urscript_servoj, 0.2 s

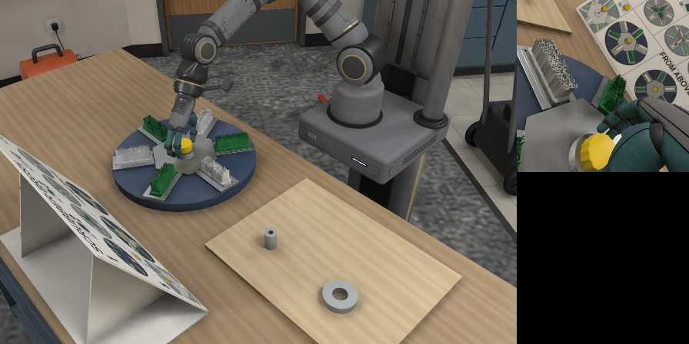R joints 76 43 69 100 -29 35 -24, 525 -127 51, -2 -2 -100, 94 34 -3, 50, tips 13 8 104, 18 71 105, 3 71 105. Torso joints 489. Base. Camera 1036 654 726, -53 -56 -63, -73 69 0
servoj([1.3288, 0.7506, 1.2019, 1.7419, -0.5096, 0.6074, -0.4197])
rq_move(95)
set_thumb([0.013, 0.008, 0.104])
set_index([0.018, 0.071, 0.105])
set_middle([0.003, 0.071, 0.105])
set_torso([0.489])
set_base([0.000, 0.000, 0.0000])

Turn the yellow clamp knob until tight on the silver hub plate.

servoj([1.2532, 1.1021, 1.3504, 1.3963, -0.5110, 1.0905, -1.0631])
rq_move(96)
set_index([0.018, 0.070, 0.105])
set_base([0.000, 0.000, -0.0002])
